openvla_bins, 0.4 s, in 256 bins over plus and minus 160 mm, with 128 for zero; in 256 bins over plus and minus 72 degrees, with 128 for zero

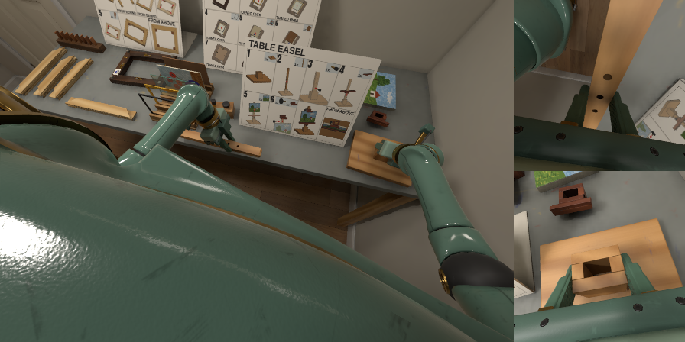R 464 -80 715, 22 -25 94, 94 32 -14, 58. L -95 -94 713, 36 47 81, 28 -88 39, 29. Base. Head 30 66. Camera 1481, 0 -40 -92

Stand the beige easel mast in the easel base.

115 160 105 127 126 123 112 128 128 128 128 128 128 45 128 128 128 128 128
